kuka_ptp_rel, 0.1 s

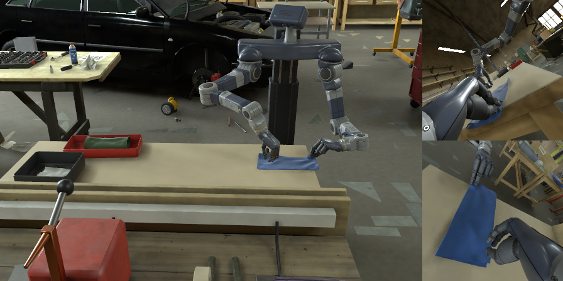R joints 38 80 -88 77 96 -67 -37, 537 -130 870, -5 -16 -99, 32 93 -17, 6, tips 15 36 124, 24 58 125, 6 57 125, -10 40 66, -22 39 59. L joints 52 19 -47 81 96 -87 -85, 445 88 838, 12 -70 -70, -12 69 -72, 0, tips 14 -40 125, 24 -45 124, 7 -48 126, -10 -43 56, -22 -41 51. Torso joints 526. Base. Camera 2217 -293 1744, -90 -5 -43, -5 100 -1

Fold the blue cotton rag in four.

R: PTP_REL {A1 -0.39, A2 0.31, A3 0.28, A4 -0.38, A5 0.31, A6 -0.56, A7 -0.12}
R: GRIP(6.6)
L: PTP_REL {A1 -0.11, A2 -0.02, A3 -0.02, A4 0.03, A5 -0.03, A6 0.13, A7 0.04}
